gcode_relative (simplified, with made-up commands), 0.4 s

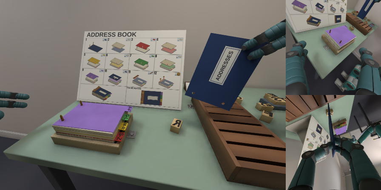R 460 -183 215, 0 80 -60, -94 21 27, 0, tips 0 -7 144, 12 6 146, -12 6 146. L 362 315 106, 52 -73 -43, -71 -66 26, 126, tips 0 75 145, 12 -74 147, -12 -74 147. Base. Head 6 27. Camera 197 10 232, 89 10 -45, 11 -99 0

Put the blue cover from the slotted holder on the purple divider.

T1 G91 G1 X-11.9 Y47.7 Z-7.0 A7.4 B6.8 C-9.4 S0.4
